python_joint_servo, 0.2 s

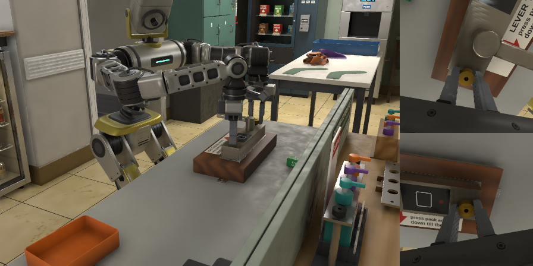R joints 87 29 -76 73 -96 102 12, 538 -169 106, 0 0 -100, 52 -85 0, 24. L joints 91 12 -82 73 -92 98 -12, 503 28 105, 0 0 -100, -95 -30 0, 22. Torso joints 313. Base. Camera 1082 -1038 493, -57 75 -34, 79 61 0
right.servo_j([1.523, 0.504, -1.321, 1.280, -1.677, 1.775, 0.211])
right.gripper.move(0.024)
left.servo_j([1.583, 0.213, -1.427, 1.269, -1.602, 1.715, -0.207])
left.gripper.move(0.022)
torso.move(0.313)
base.move(0.000, 0.000, 0.000)

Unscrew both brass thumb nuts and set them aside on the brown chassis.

right.servo_j([1.533, 0.506, -1.336, 1.287, -1.671, 1.764, -0.280])
right.gripper.move(0.013)
left.servo_j([1.583, 0.213, -1.422, 1.269, -1.604, 1.719, 0.290])
left.gripper.move(0.013)
